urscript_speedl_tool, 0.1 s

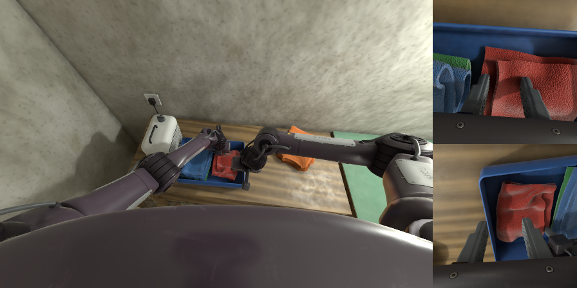R 109 683 259, -7 98 18, -99 -9 10, 42. L 23 827 416, 9 99 15, 99 -7 -12, 38. Base. Head 0 60. Camera 855, 0 87 50, 100 0 0

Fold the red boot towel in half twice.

speedl(in_tool([0.000, 0.000, 0.000, 0.00, 0.00, 0.00]), a=5) # right
rq_move(157) # right
speedl(in_tool([-0.002, 0.001, 0.011, 0.00, 0.00, 0.00]), a=5) # left
rq_move(166) # left
set_base([0.000, 0.000, 0.00])
set_head([0.00, 0.00])
